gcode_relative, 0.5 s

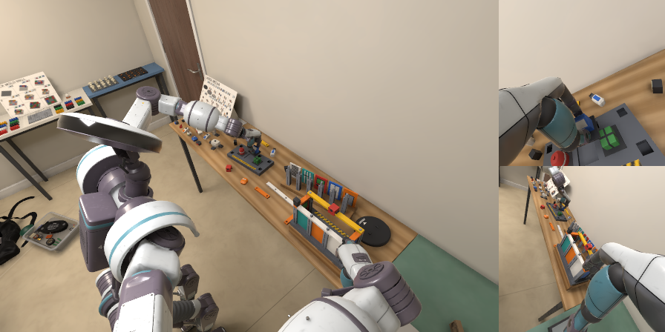R 430 -568 344, 0 0 -100, 71 70 0, 119, tips 21 -14 152, 30 130 154, 6 130 154. L 772 281 97, 4 2 -100, -98 -19 -4, 7, tips 21 -37 153, 24 -74 155, 9 -55 79. Camera 104 -689 1065, 39 62 -68, 78 -61 -11

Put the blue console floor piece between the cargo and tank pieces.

T1 G91 G1 X0.0 Y0.1 Z0.0
T2 G91 G1 X-20.1 Y25.7 Z-32.6 A0.0 B0.0 C0.3 S0.0
